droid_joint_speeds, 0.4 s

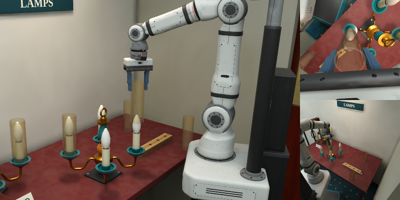R joints 10 -7 120 1 68 50, 396 -54 394, -1 2 -100, 87 50 0, 57. Torso joints 517. Camera 92 1384 809, 16 -94 -30, -98 -18 4

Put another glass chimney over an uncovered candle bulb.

[0.00, 0.20, 0.33, 0.01, -0.53, -0.01, 0.52, 0.000]
